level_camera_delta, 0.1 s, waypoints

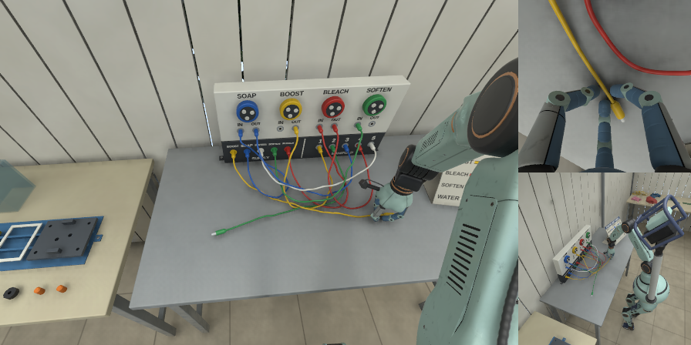R 393 661 394, 1 100 1, 84 -1 55, 17, tips 0 -16 147, 15 9 147, -14 8 147. Base. Head -6 49. Camera 676, 0 75 66, 100 0 0

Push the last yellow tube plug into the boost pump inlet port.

R502501500500501500483t500507500i494497500m507496500 B500499500 E496499
